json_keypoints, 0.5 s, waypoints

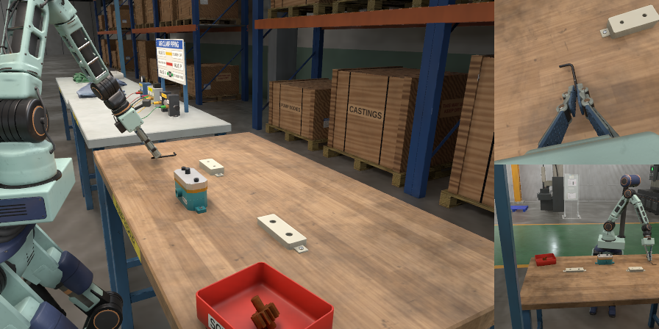R 332 367 35, 50 12 -86, 25 -97 1, 5. Base. Camera 373 -1008 431, 20 93 -31, 98 -21 0
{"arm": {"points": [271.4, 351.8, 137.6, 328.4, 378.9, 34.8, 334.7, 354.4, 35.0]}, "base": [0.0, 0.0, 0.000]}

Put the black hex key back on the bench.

{"arm": {"points": [346.4, 273.7, 209.2, 405.2, 295.5, 106.4, 409.4, 275.9, 106.6]}, "base": [0.0, -0.1, 0.000]}
